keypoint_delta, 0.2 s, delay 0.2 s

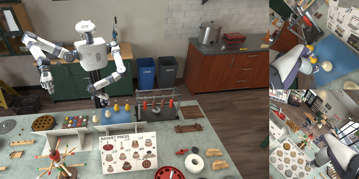R -630 742 953, 9 97 -25, 34 -26 -90, 78, tips 15 0 125, 24 93 126, 7 93 126, -10 40 66, -21 39 60. L -307 1096 1159, 0 100 0, -100 0 -9, 17, tips 15 -25 124, 16 -69 125, 6 -43 75, -10 -40 66, -21 -39 60. Base. Camera 1274, -2 62 78, 100 3 0

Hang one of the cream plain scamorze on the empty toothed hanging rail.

R500500500498502505502500496t500500500i500500500r500500500l500500500 L502520501495501500504501500t500500500i500500500m500500500r500500500l500500500 B500500500
